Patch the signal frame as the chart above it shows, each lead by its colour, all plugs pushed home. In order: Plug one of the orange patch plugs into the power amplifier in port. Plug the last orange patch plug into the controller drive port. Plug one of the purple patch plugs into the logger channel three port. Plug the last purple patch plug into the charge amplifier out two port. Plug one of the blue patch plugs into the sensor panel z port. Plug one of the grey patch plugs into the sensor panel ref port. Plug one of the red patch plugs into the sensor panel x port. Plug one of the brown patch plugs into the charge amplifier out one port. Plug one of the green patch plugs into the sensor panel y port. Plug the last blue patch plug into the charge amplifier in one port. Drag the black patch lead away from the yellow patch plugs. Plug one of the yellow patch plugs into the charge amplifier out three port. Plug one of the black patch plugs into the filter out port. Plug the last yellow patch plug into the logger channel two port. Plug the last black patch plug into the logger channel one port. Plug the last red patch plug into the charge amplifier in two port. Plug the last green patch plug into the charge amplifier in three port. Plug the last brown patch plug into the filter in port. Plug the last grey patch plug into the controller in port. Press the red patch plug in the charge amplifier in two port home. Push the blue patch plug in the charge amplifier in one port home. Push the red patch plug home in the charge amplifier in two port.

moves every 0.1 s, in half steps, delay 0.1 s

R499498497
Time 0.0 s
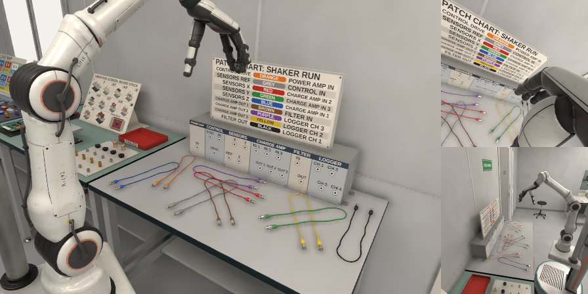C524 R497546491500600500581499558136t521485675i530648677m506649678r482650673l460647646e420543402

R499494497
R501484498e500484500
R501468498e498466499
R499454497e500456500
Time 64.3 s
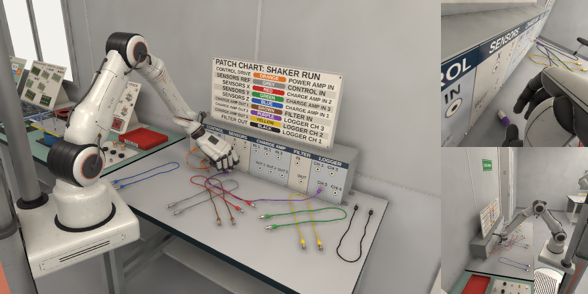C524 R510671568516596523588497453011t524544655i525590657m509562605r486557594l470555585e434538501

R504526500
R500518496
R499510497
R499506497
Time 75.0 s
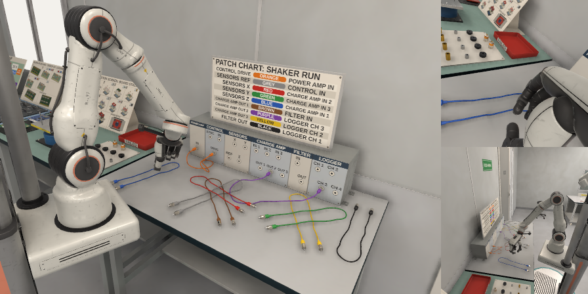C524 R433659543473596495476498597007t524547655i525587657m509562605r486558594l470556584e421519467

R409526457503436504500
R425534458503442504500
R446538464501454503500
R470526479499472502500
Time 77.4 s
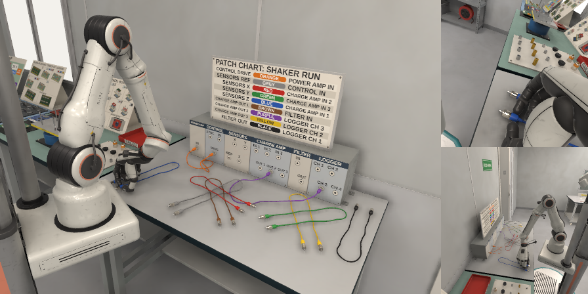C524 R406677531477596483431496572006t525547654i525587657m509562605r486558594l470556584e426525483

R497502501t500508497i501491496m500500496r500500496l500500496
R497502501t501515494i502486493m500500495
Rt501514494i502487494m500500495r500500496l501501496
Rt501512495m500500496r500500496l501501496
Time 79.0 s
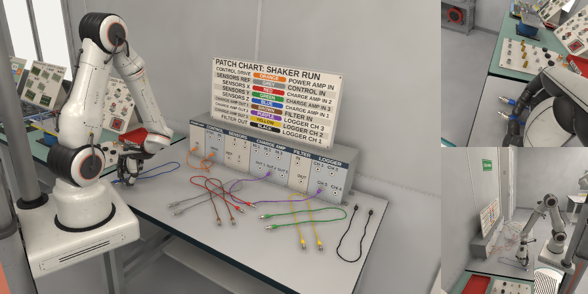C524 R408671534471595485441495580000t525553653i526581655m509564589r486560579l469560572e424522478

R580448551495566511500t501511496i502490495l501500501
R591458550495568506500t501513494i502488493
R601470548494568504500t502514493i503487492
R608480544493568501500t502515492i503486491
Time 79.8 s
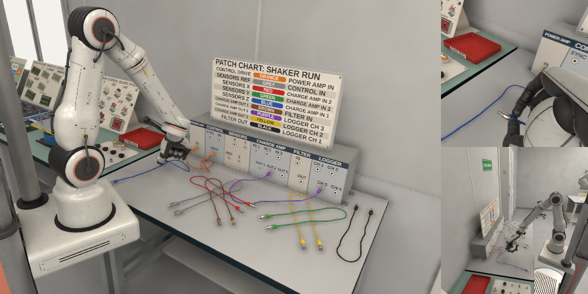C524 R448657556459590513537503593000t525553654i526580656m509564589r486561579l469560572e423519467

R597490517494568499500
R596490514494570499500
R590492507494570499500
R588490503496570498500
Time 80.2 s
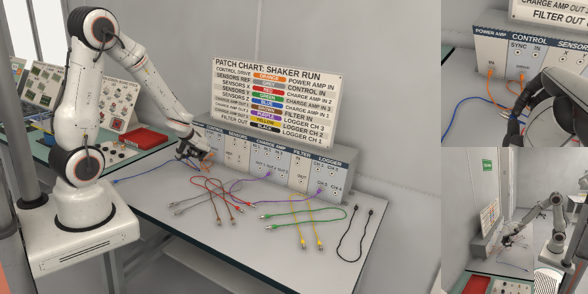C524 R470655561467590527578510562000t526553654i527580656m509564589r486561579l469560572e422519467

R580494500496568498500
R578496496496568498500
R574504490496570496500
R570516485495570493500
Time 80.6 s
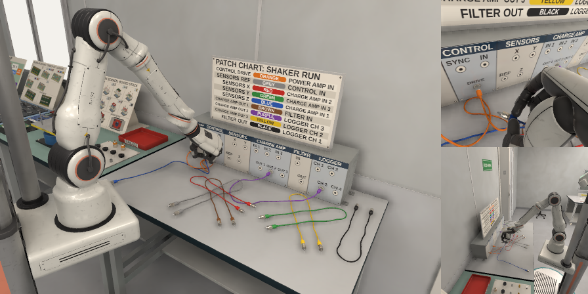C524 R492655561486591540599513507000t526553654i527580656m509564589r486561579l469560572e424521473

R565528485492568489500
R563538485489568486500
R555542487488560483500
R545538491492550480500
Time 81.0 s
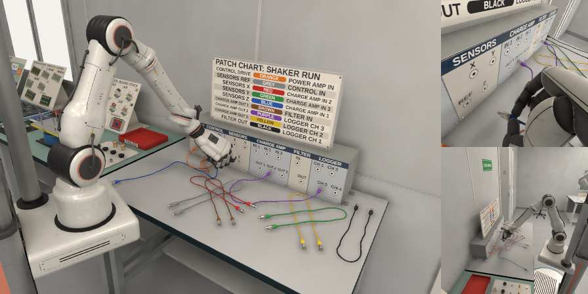C524 R508662558511593535590505458000t526553654i527580656m509564589r486561579l469560572e431528488

R528526494494532486500
R508510497495514491500
R499500497
Rt501511495i501488494
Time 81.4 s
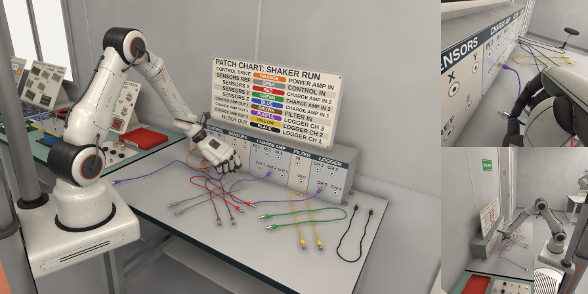C524 R514667557525593528580496440000t526553654i527580656m509564589r486561579l469560572e433533495

Rt500507497i500492496m500500499l500500499
hold
hold
R511498519496498504500m500500501l501500501
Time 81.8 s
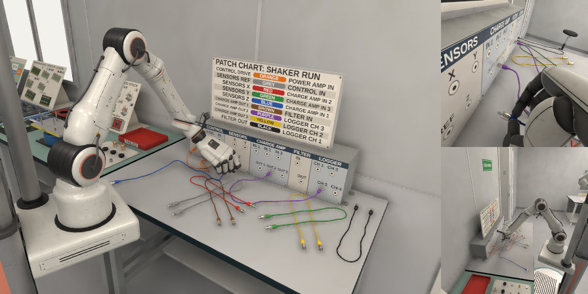C524 R514667556525593528580496441000t525553654i526581657m509564588r486561579l468560571e433533495

R521496539491498509500
R526496546490498511500t501509496i502491495
R524498541494498508500t501510495i502489494
R520496532t502512494i503488493
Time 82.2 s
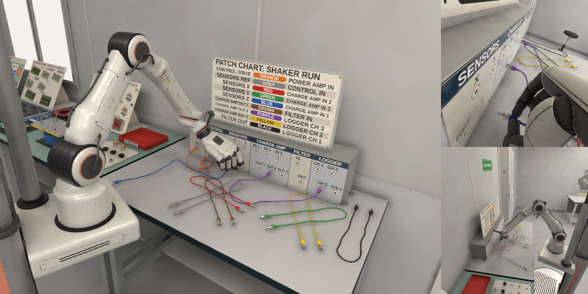C524 R517667563520595523581497442000t525553654i526581657m509564589r486561579l469560572e436537499

R514496521t502514493i503486492
R509496513t502515492i503484491
R505498507500500500500t501511495i502488493m500500499
R504496504t500507497i501492496l500500499
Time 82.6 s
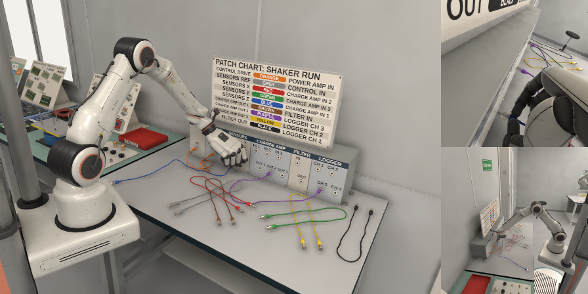C524 R521667569518596522581498442000t525553654i526580657m509564589r486561579l469560572e438541502

R503496504t501509496i502491495
Rt501510495i502489494l500499500
R501498503t502512495i503487493m500500501
Rt502514494i503486492
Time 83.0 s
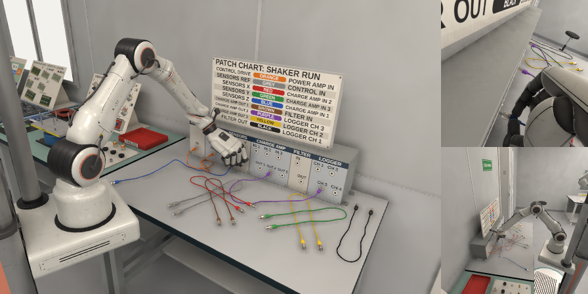C524 R521667570518596522581497442000t525553654i526581657m509564588r486561579l468560571e439541503

Rt502515493i502484491
Rt502516492i502483490
hold
hold
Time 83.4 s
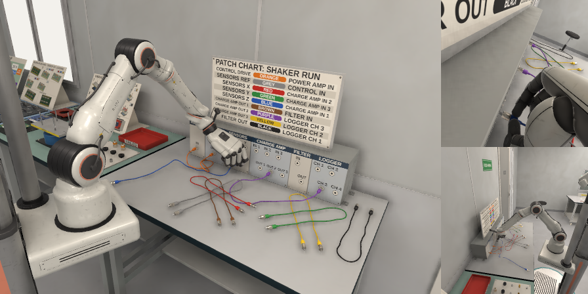C524 R521667570518596522581498442000t524554654i526581657m509564589r486561579l468559572e439541503

hold
R501496503
R502496505
hold
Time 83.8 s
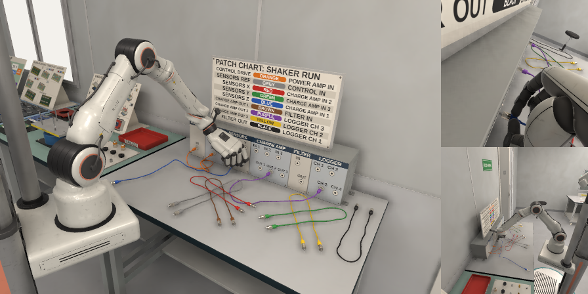C524 R521667570518596522581498442000t524554654i527581657m509564589r486561579l468559572e439541503

hold
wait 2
R504494506t504519489i503480487
R506494510t504520489i503479486
R506494510
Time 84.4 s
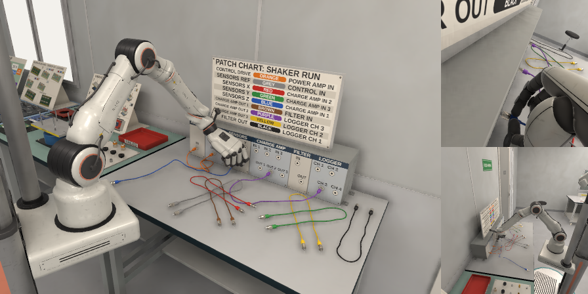C524 R522667570518596522581498442000t523554654i526581657m509564589r486561579l468559572e439542503

R507494512
R508494515
R510494516
R508496511
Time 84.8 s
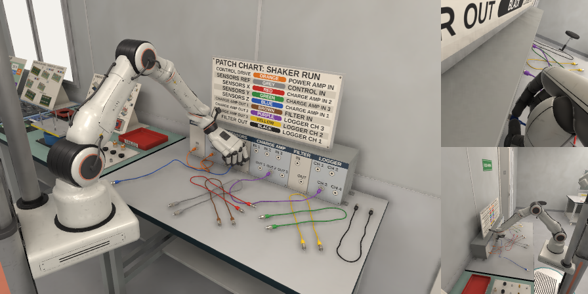C524 R522666571518596521581497442000t523554654i526581657m509564589r486561579l468559572e439542504

R507496512
R507496512t504520489i504479488
hold
hold
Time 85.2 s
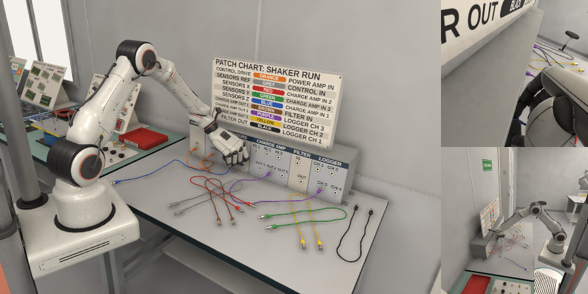C524 R523666572518596522581498442000t522554654i527581657m509564589r486561579l468559572e439543504

hold
R501498503t505515492i501484490
R498498495t502505498i500494497
Rt501499500i501500500
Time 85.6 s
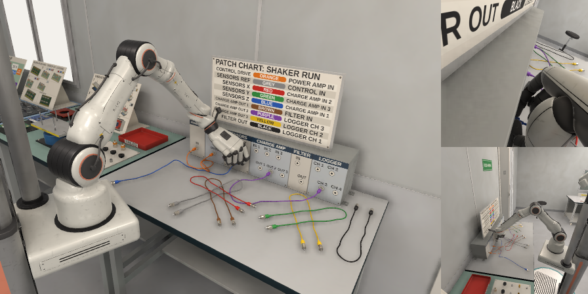C524 R523666572519596522581498442000t521554654i525581657m509564589r486561579l468559572e439542504

R498500495t500499500i501501500
Rt500498500i501502500
Rt500497500i500503500
Rt501494500i500506500m500499503r500499502l500499502
Rt502494500i499505499m500499508l502496504
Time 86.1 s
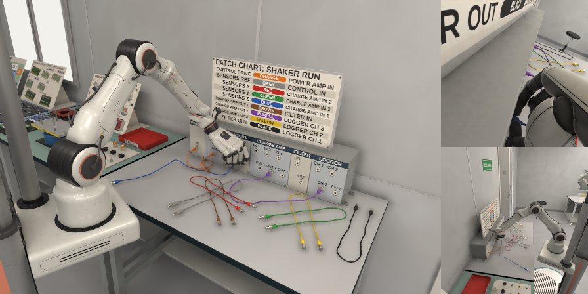C524 R523667572518596522582497442001t521551654i527584657m509564589r486561579l468559572e439542504

Rt502496500i498502499m500497511r500497509l501499506
Rm499498510r500498506l502497506
Rt501500500m499500508r500496506l501499508
Rm500500503r500498505
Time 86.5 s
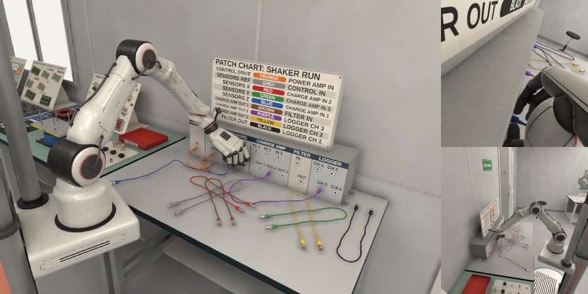C524 R522667571518596522582497442007t523546654i525587656m509561600r486558586l469556578e439542503

R499496497m500501503l500501504
R498496495r500500503l500500502
R495494488r500501502
R490488484m500500501r500501502
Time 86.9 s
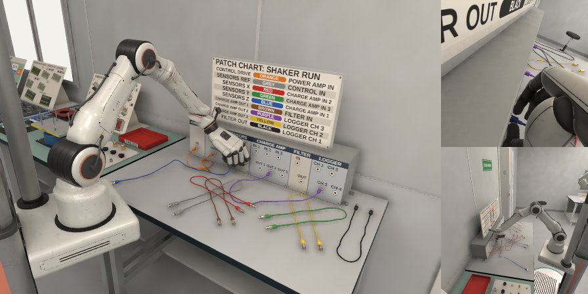C524 R522666571518596522582497442007t524546654i525587656m509562604r486556592l469555584e439541503

R486474478r500501502
R484462474502498501500
R491468473504486504500
R499480475506474505500
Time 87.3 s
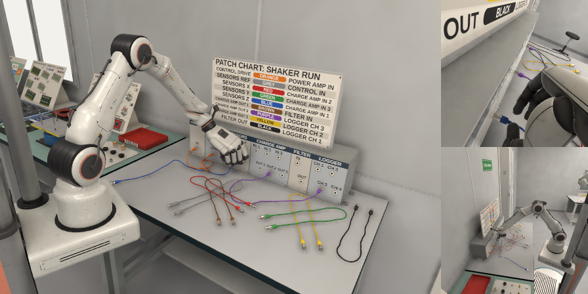C524 R520661567518596523582498443007t524546654i525587656m509561605r486557593l469555584e436537499

R502484474508460506500
R499482475511450505500
R495482475509444504500
R487484476506442501500
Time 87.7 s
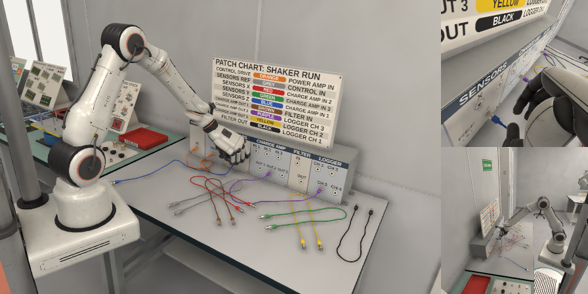C524 R518657562505594533596505473007t524546654i525587656m509561605r486557594l469555584e434527483

R483488476504438497500
R477492475502434496500
R470496474499434497500
R467498472499436497500
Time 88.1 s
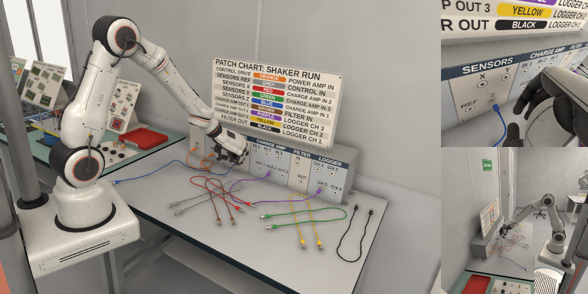C524 R513655558490594533598503520007t524546654i525587656m509561605r486557594l469555584e433523474

R464498469498434495500
R460500463498434495500
R459500462498434495500
R456500458497434496500
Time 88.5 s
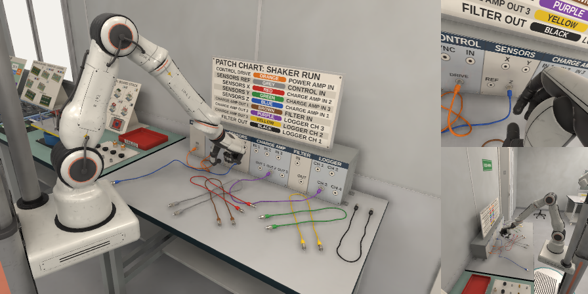C524 R504655550481595523576499565007t524546654i525587656m509561605r486557594l469555584e435522468

R453498455497434496500
R453498450497434496500
R454498448497434496500
R453500446497434496500
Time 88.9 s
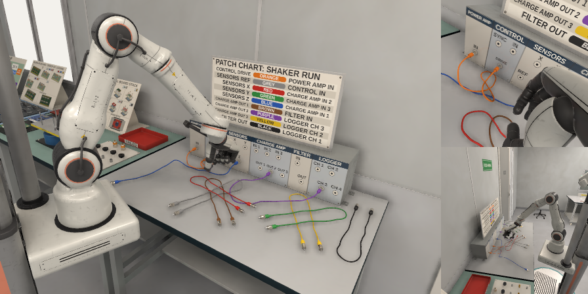C524 R495655541478597513542498591007t524546654i525587656m509561605r486557594l469555584e436522465

R455502442498434499500
R456504440497434501500
R454510435497432501500
R453514432496432503500
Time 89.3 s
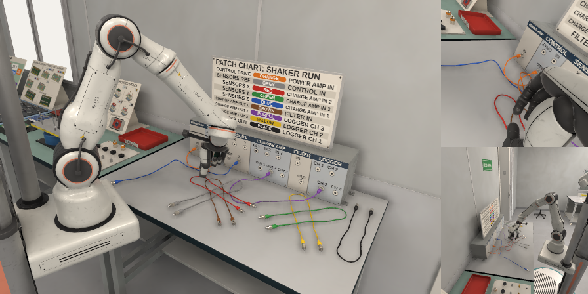C524 R484655526478598499487498599007t524546654i525587656m509561605r486557594l469555584e439523464

R454524430496434507500
R453534428497436510500
R458544432498444513500
R464544442496454512500
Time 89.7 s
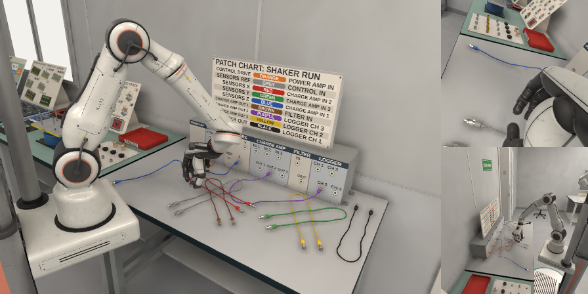C524 R475660512479597489446497584007t524546654i525587656m509561605r486557594l469555584e444526465

R477530464496472507500
R493510488
hold
hold
